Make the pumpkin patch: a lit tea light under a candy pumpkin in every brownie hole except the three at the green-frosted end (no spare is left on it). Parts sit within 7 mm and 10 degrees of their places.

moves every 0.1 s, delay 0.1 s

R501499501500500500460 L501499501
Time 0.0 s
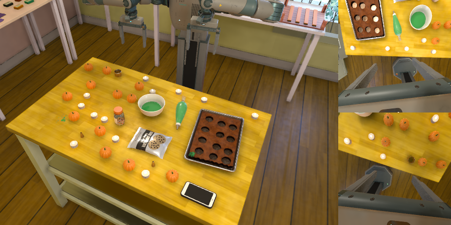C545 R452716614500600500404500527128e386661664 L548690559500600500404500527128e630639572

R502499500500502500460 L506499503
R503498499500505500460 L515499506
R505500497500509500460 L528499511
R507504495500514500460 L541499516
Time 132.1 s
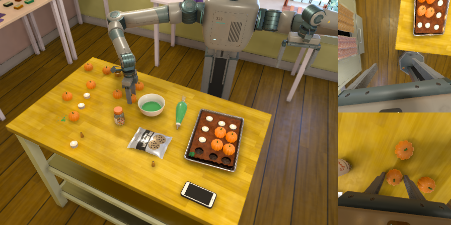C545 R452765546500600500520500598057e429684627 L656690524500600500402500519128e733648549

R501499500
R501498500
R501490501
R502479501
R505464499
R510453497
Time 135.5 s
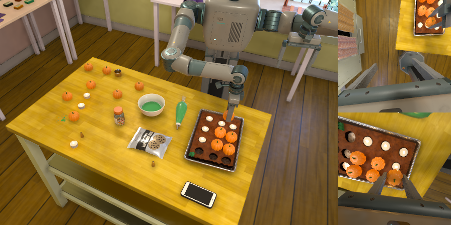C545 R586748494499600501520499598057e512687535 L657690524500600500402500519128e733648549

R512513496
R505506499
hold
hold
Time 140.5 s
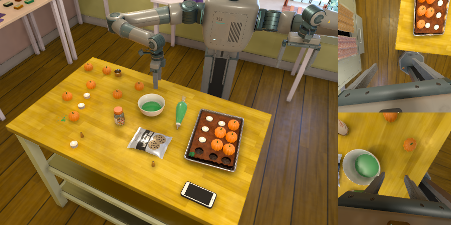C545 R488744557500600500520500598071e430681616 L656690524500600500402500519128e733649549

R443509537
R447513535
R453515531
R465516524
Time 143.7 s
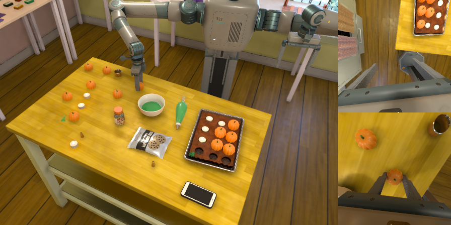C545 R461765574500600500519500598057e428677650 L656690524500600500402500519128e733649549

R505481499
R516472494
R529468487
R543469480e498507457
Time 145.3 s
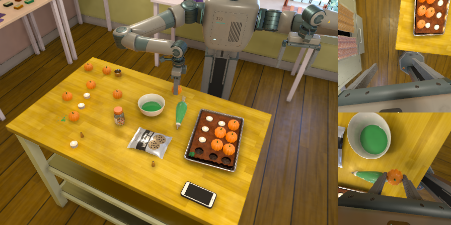C545 R520745541500600500519500598057e446686581 L656690524500600500402500519128e733648549

R560498460e552503442
R559499459
R558500458
R558501458
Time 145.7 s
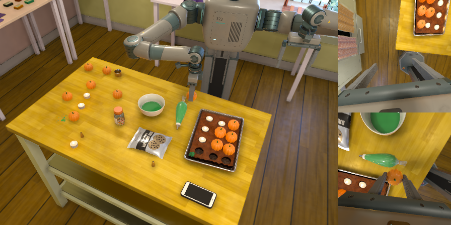C545 R540744528500600501519499598057e463687560 L656690524500600500402500519128e733648549

R557502457
R556504457
R554506457
R550509459
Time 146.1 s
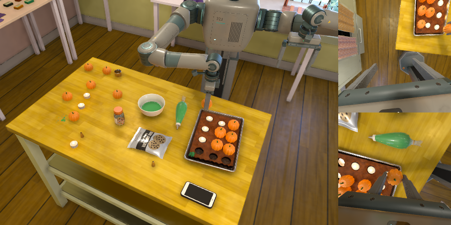C545 R560745513500600501519499598057e483687546 L657690524500600500402500519128e733648549

R544511463
R533513472
R522514481
R511510489
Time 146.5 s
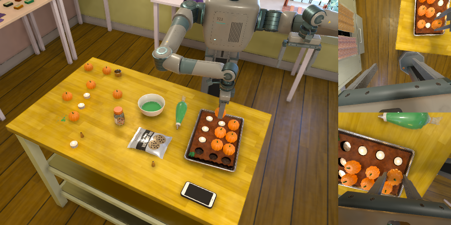C545 R576749501500600501519499598057e500688538 L657690524500600500402500519128e733648549

hold
R500501499
R499500501
hold
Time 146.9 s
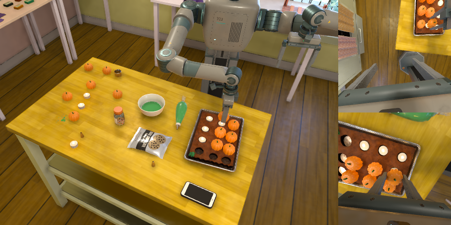C545 R579752498500600500519500598057e504690537 L656690524500600500402500519128e733648549

hold
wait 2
R497499502
hold
hold
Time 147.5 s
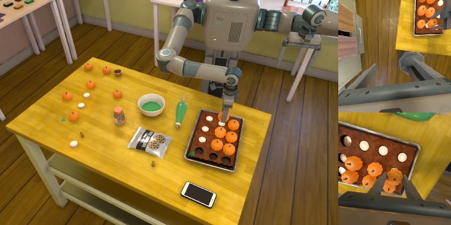C545 R579752498500600500519500598057e503690538 L657690524500600500402500519128e733648549

hold
hold
R499508500
R499517500
R499523501
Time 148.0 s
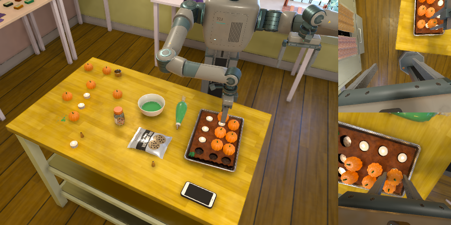C545 R578753498500600500519500598057e503690538 L657690524500600500402500519128e733648549

R499521501
R500515501
R499508501
R499504501
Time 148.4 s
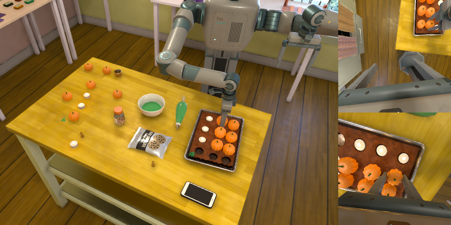C545 R578760497500600500519500598057e503694538 L656690524500600500402500519128e733648549

R499502502500500500510
R499501502500500500509
R500498501
R500490501
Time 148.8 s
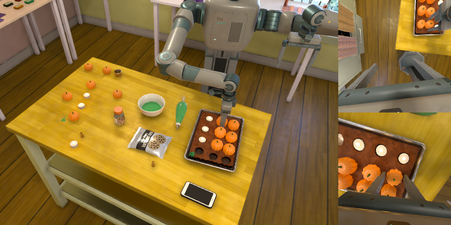C545 R578761497500600500519500598066e503695539 L657690524500600500402500519128e733648549

R498480502
R491470507
R481464513500500500505
R467467523
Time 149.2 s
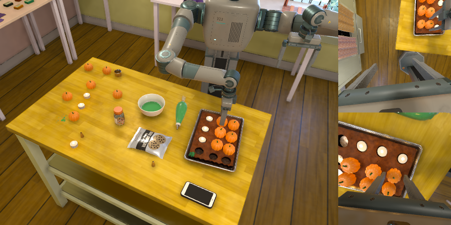C545 R576753499500600500519500598071e501690539 L657690524500600500402500519128e733648549

R454473532
R445481538
R441486541
R440490542
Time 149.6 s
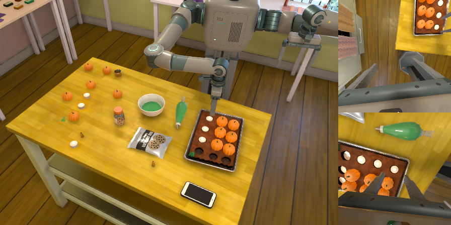C545 R562746508500600499519501598071e488687543 L656690524500600500402500519128e733648549

R440492542
R440494542
R440495542
R440496543
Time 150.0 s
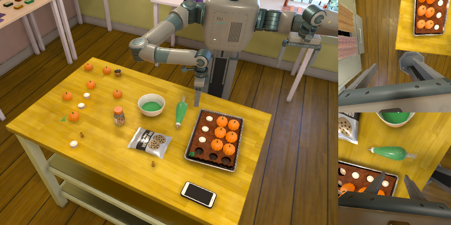C545 R543743521500600499519501598071e468686556 L657690524500600500402500519128e733648549

R439497543
R439497542
R440497542
R441498542e458490565
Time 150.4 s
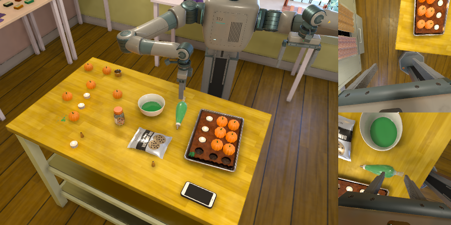C545 R522742535500600499519501598071e450685574 L656690524500600500402500519128e733648549

R441499542
R440499541
R441499541
R441500542
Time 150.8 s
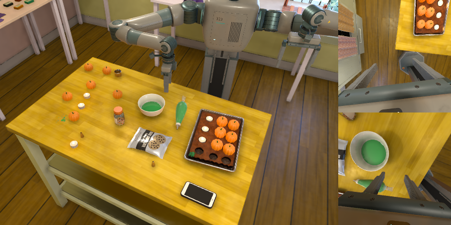C545 R502742548500600499519501598071e436682597 L656690524500600500402500519128e733649549

R441500542
R441500541
R441501541
R441502542
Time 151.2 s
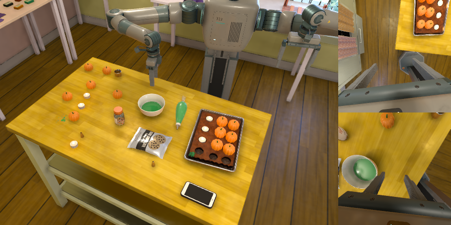C545 R482742561501600500519500598071e429679624 L656690524500600500402500519128e733649549

R441502542
R441502542
R441502541500501501500
R442502541
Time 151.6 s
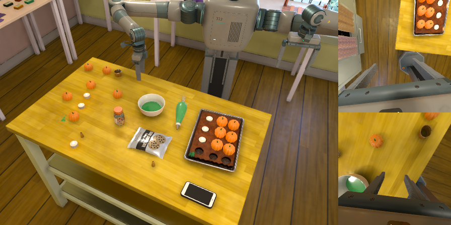C545 R462743575501600500519500598071e428674650 L656690524500600500402500519128e733649549

R441503541
R441504541e514488550
R441504541e515491543
R442505541
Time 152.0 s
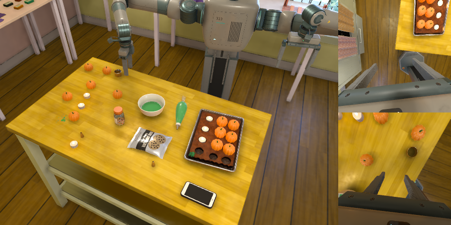C545 R442745588500600500519500598071e432668670 L656690524500600500402500519128e733648549

R442506542
R442507541
R443508540
R447509538e508498516
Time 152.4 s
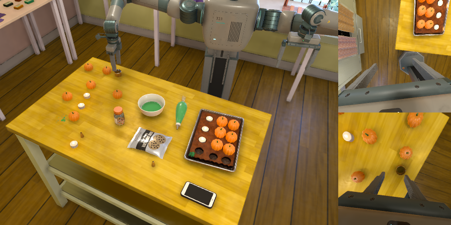C545 R422747601501600500519500598071e437664683 L656690524500600500402500519128e733648549

R453510534
R463512526
R474512519
R486509511
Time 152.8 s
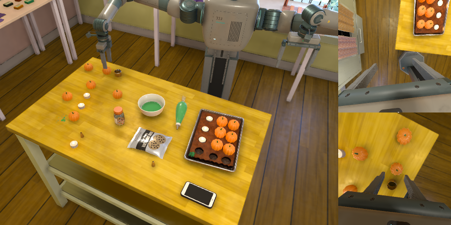C545 R407751612501600500519500598071e440664688 L656690524500600500402500519128e733648549

hold
hold
hold
hold
hold
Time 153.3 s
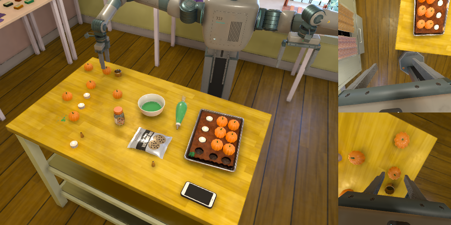C545 R404753613500600500519500598071e440664688 L656690524500600500402500519128e733648549

hold
R503498500
hold
hold
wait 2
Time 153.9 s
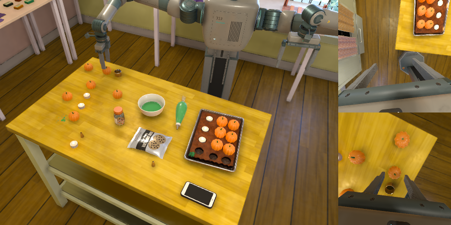C545 R405753613500600500519500598071e440663688 L656690524500600500402500519128e733648549

R501509501
R500519501
R500527501
R500528501
R501524501
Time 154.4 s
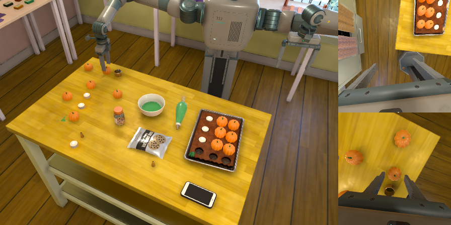C545 R405758613500600500519500598071e439664687 L656690524500600500402500519128e733648549

R501517501
R501509501
hold
hold
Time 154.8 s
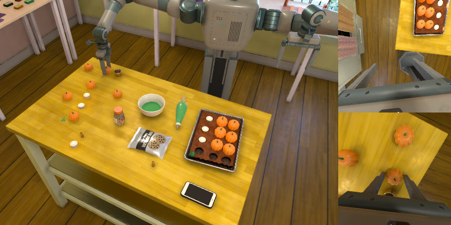C545 R405765613500600500519500598071e438664684 L656690524500600500402500519128e733648549

R501498501500500500482
hold
hold
hold
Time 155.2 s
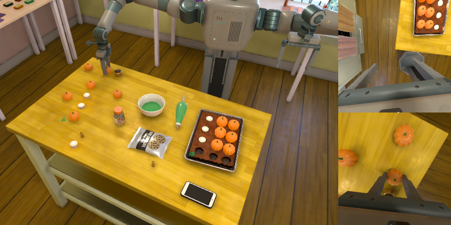C545 R405765613500600500519500598056e438664684 L656690524500600500402500519128e733648549

R501497501
R502490500
R504481499e502501504
R510469495e504500508
R518460489
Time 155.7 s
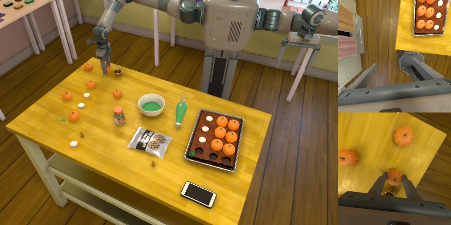C545 R405763613500600500520500598056e438664685 L656690524500600500402500519128e733648549

R530457481
R540459474
R549465468
R554471465
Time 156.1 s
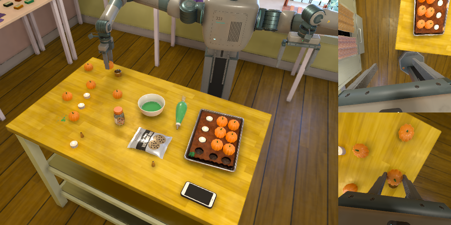C545 R413750608500600500520500598056e439663687 L656690524500600500402500519128e733648549

R556477463e488509475
R557482462
R558485462
R558488462
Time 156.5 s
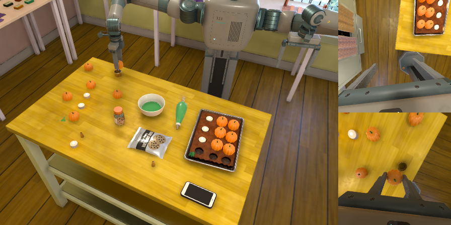C545 R431742595499600500520500598056e436665680 L656690524500600500402500519128e733648549

R559490461
R559492461
R559493461
R559495461
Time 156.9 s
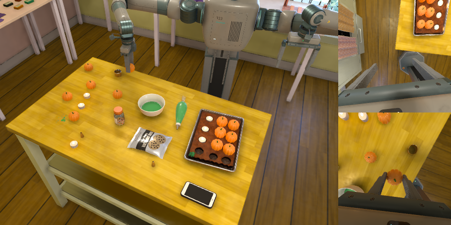C545 R450738582499600500520500598056e431669665 L656690524500600500402500519128e733648549

R559496461
R559497461
R559498461
R559499461e504514421
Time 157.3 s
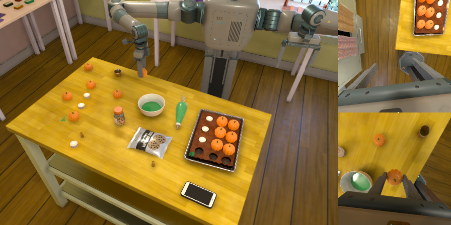C545 R470737569500600500520500598056e428674642 L656690524500600500402500519128e733648549

R559500461e510512419
R559501461e516512418
R559502461
R559503462
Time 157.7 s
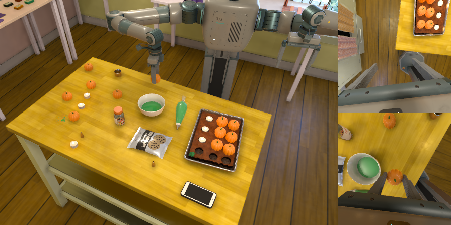C545 R489737556500600500520500598056e430679615 L656690524500600500402500519128e733648549

R559504462
R559504462
R559505461
R559505461e541506435
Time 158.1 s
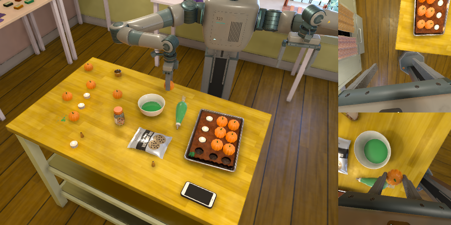C545 R509739542500600501520499598056e440683590 L656690524500600500402500519128e733648549

R559506461
R558507462
R558509462
R557510462
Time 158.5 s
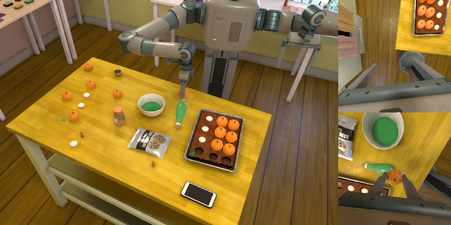C545 R529741529500600501520499598056e455686568 L656690524500600500402500519128e733648549

R557511462
R556512462
R552514465
R546515470
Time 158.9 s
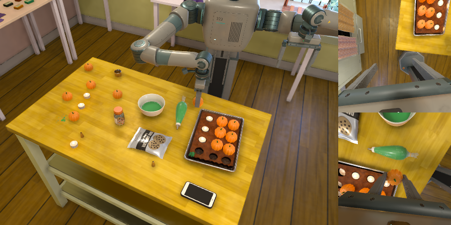C545 R548745516500600501520499598056e473688553 L656690524500600500402500519128e733648549

R535516477
R524514485
R512510492
hold
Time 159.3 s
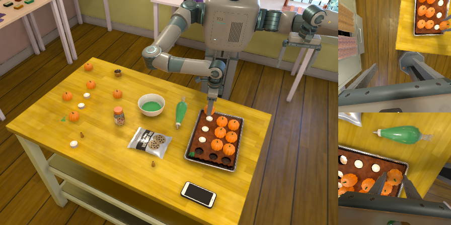C545 R562750507499600501519500598056e486691545 L657690524500600500402500519128e733648549

hold
hold
R500499501
hold
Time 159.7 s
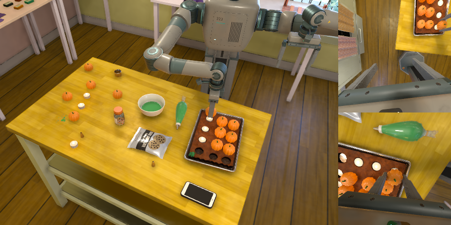C545 R563752506500600500519500598056e488692544 L656690524500600500402500519128e733648549

hold
hold
R497499502
hold
hold
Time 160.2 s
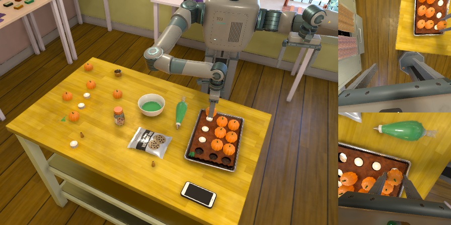C545 R563752506500600500519500598056e488692544 L657690524500600500402500519128e733648549

hold
R499499501
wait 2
R499509501
R499518501
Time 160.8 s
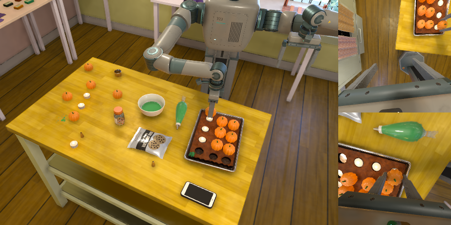C545 R563752506500600500519500598056e487692545 L657690524500600500402500519128e733648549

R499524501
R499521501
R500515501
R499508501
